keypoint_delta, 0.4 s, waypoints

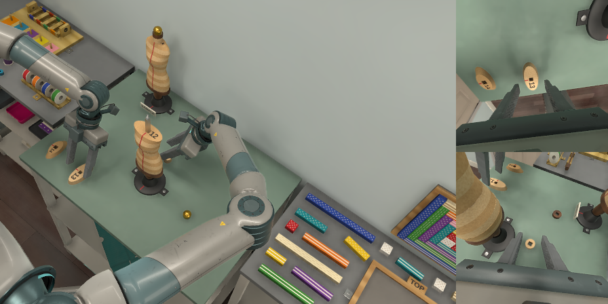R -49 1142 803, -57 80 21, 34 0 94, 48. L -310 1153 723, -23 93 -30, 79 0 -61, 64. Base. Camera 1199, 10 81 58, 99 -13 0

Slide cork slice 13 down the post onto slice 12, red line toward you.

R500500500 L500528500499500501499500501 B500500500
